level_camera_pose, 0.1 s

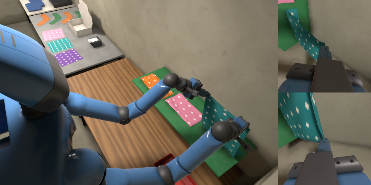R 482 718 499, 74 50 45, 43 -87 26, 2. L 362 719 695, 89 45 5, 43 -86 26, 2. Base. Camera 1348, 1 72 70, 100 -2 0
R621680375574550545543413526002 L591680424589545505543414526002 B500500500

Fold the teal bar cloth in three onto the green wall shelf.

R616683372573552545544415527000 L586683421588547505544414527000
